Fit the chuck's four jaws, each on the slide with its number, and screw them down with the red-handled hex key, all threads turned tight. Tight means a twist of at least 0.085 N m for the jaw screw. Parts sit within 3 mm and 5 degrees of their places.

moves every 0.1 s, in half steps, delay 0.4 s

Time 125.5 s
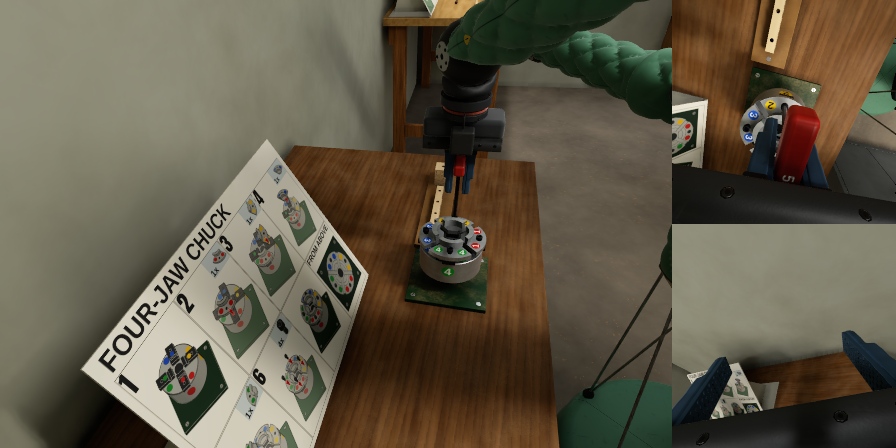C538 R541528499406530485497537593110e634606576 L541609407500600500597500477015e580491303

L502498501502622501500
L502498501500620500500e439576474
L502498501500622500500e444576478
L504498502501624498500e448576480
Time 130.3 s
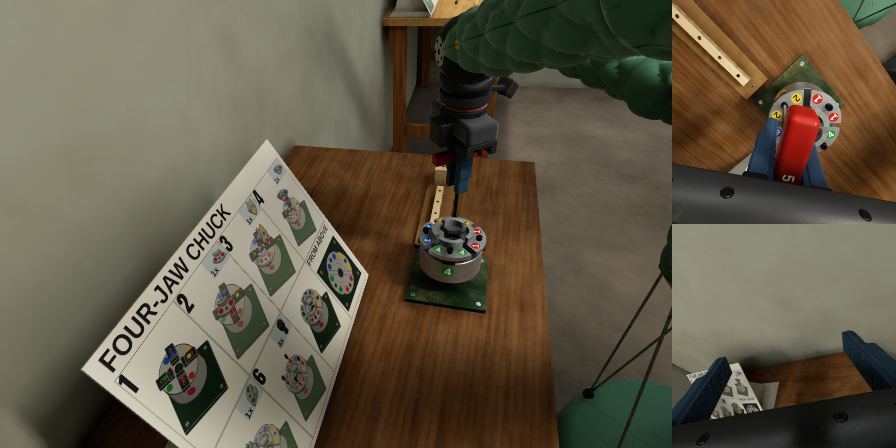C538 R541528499406529485497537593110e633607576 L541607407500600500552500415015e570503294

hold
hold
L503496499
hold
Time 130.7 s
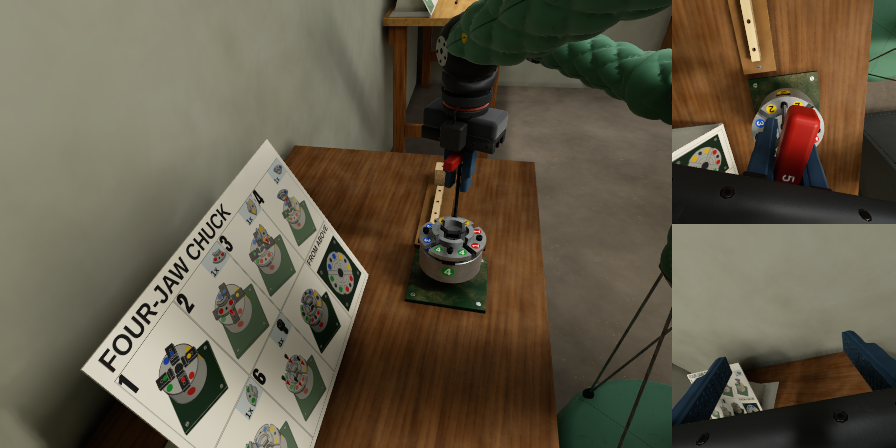C538 R541528499406530485497537593110e633607576 L541607407500600500582500442015e575497298

L503496499502490501500
L503498499502456501500e516480529
L503498497500432500500
L503498499500448500500
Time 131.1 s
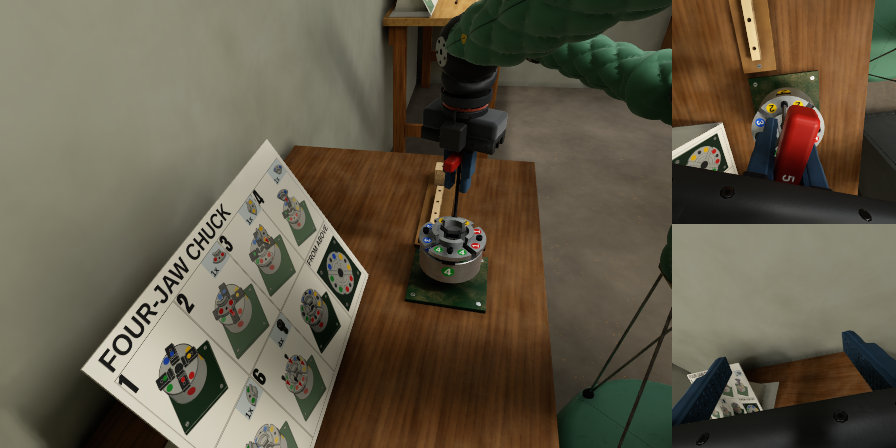C538 R541528499406529485496537593110e633607576 L541607407500600500582500442015e575496298

hold
L500502496
L500504496
L503504497
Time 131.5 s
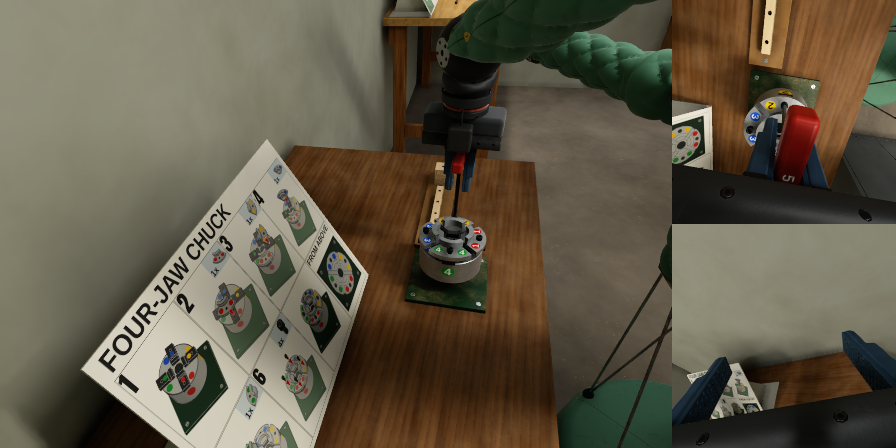C538 R541528499406529485497537593110e633607576 L541607407500600500596500472015e580492302

L503504499
L503502499
hold
hold
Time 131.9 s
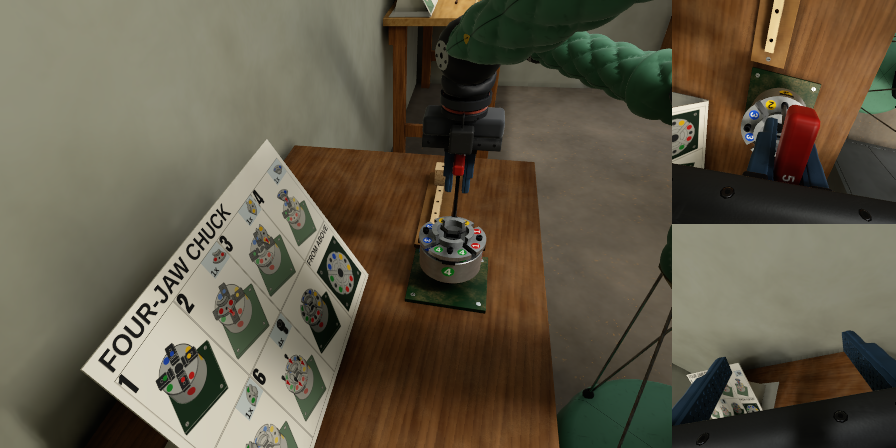C538 R541528499406530485497537593110e633607576 L541608407500600500597500475015e580491303

L503498499502508501500
L503498499502548501500e464530487
L503496499500592500500
L500498500501616498500e429572457
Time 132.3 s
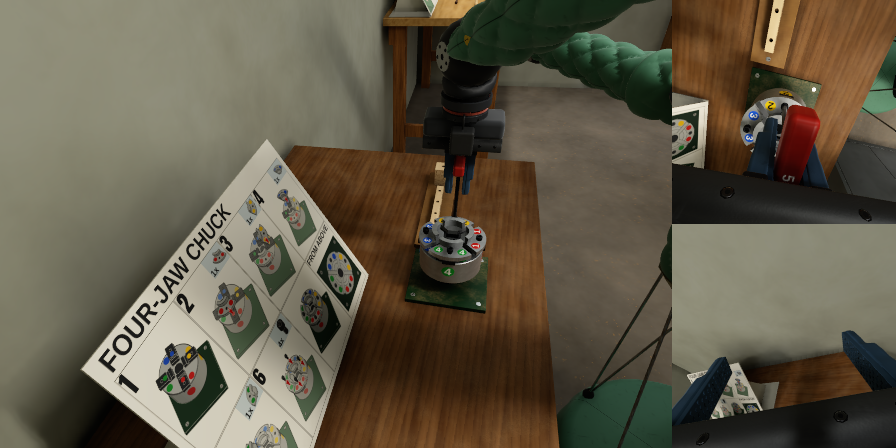C538 R541528499406529485497537593110e633607576 L541609407500600500597500475015e580491303

L500498500503620499500
L502498501502620501500e435578464
L502498501502620501500e441576470
L502498501500618500500
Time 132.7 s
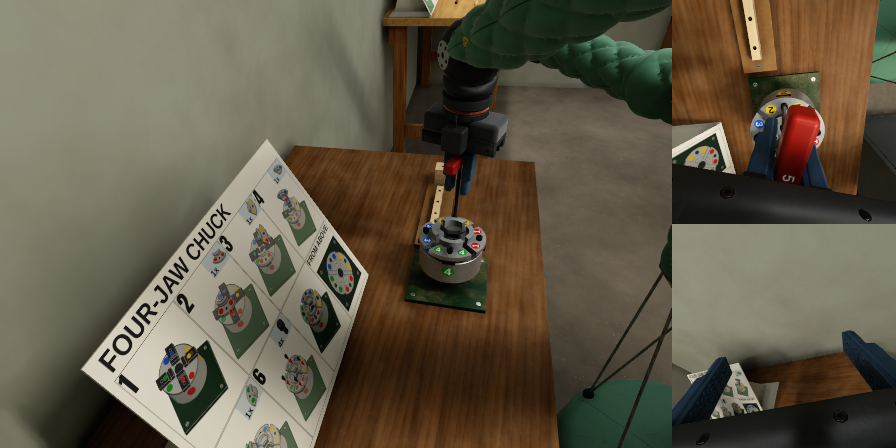C538 R541528499406529485497537593110e633607576 L541609407499600499577500436015e575496299

L502498501500616500500e448574480
L502498501503618499500e454570485
L504498500503618499500
L504498500502620501500e456572490
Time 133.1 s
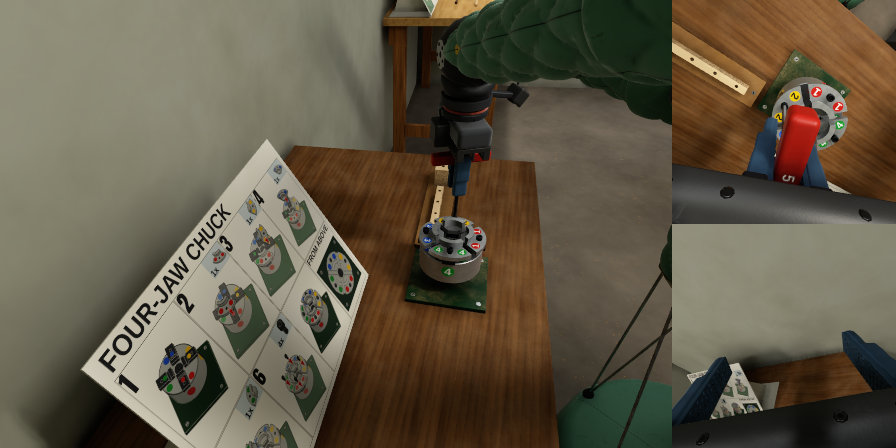C538 R541528499406529485496537593110e633607576 L541609407499600500487500401015e561514288

L504500500500620500500e459568493
L504500500500618500500e465564496
L504500500501618498500e467564497
L503498497501620498500
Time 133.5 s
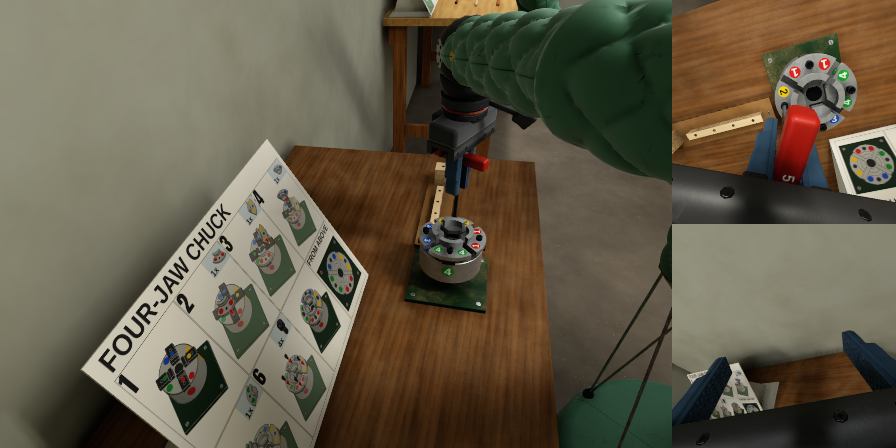C538 R541528499406530485497537593110e633607576 L541609408500600501416500446015e553528284

L503498497503620499500e470562500
L503500497502618501500
L505500498502614501500e476552505
L503500497500612500500
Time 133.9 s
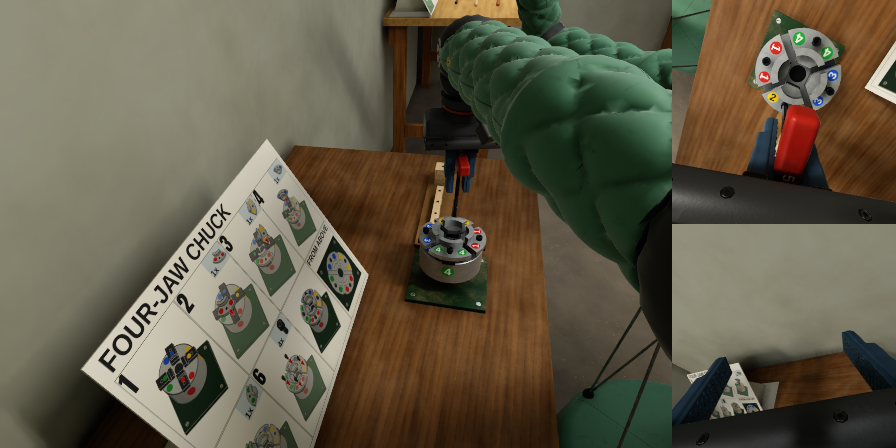C538 R541528499406530485497537593110e633607576 L541609408500600500404500529015e547540282

L503498497500614500500e478554506
L503498497500614500500e480550507
L503498497500614500500
L502498496500604500500e484544506
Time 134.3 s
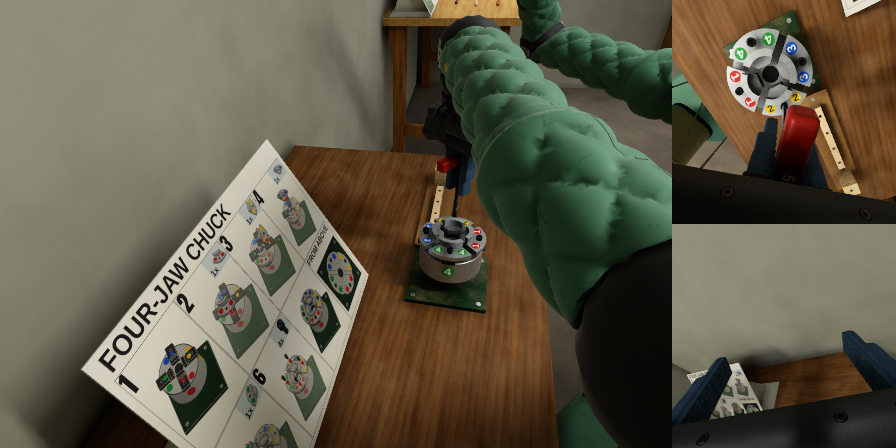C538 R541528499406529485496537593110e633607576 L541609407500600500450500587015e544547281

L502498496501588498500
L501498498501574498500e489532506
L503498499500564500500
L503498499502544501500
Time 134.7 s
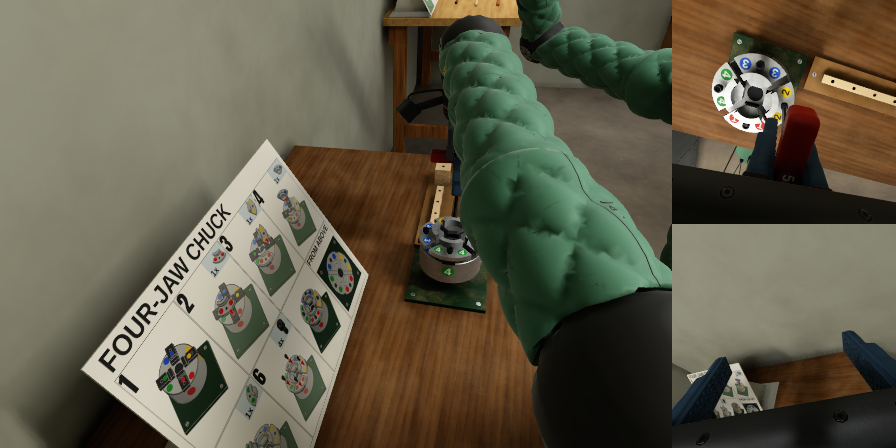C538 R541528499406529485497537593110e633607576 L541609407500600499530501596015e540557281

hold
L503498499500506500500
hold
hold
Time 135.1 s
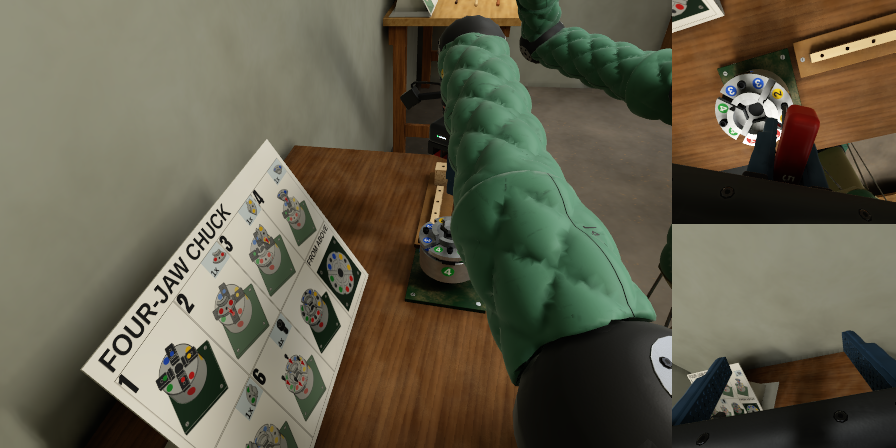C538 R541528499406529485496537593110e633607576 L541609407500600500574500568015e538564282

L503498499500498500500
L503498497500488500500
L502488496502484501500
L502476496500486500500e502486505
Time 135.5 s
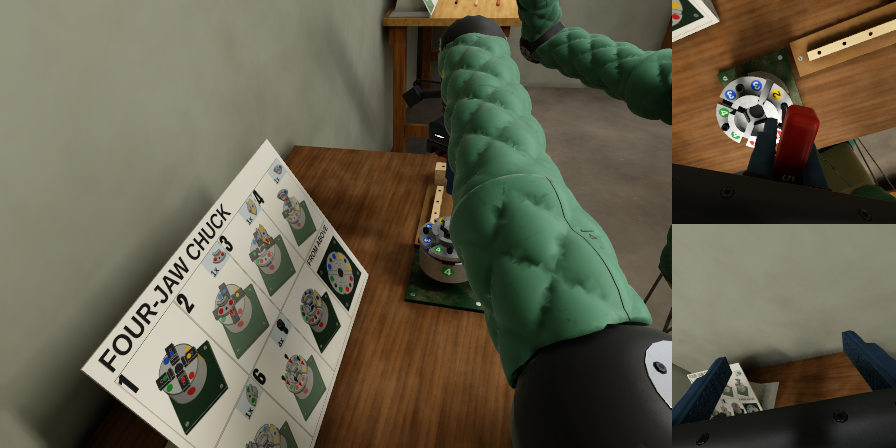C538 R541528499406529485497537593110e633607576 L541609407500600499575500567015e538564282

L501472498500474500500e504478506
L501482498500454500500e505478504
L498490495500432500500e506478501
L494492493500414500500e509472499
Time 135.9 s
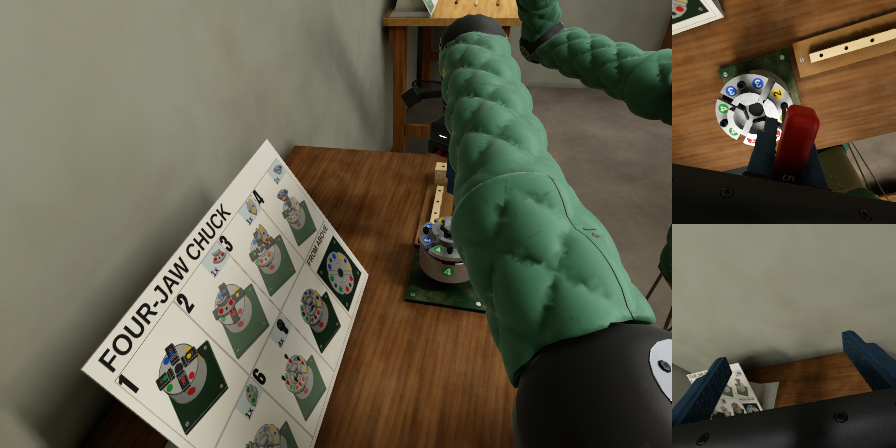C538 R541528499406530485497537593110e633607576 L541607407500600500568500573015e539562281

L492490492502400501500e513464499
L492490492502390501500e514464497
L492490492500388500500e514462502
L491494492500384500500e515460504
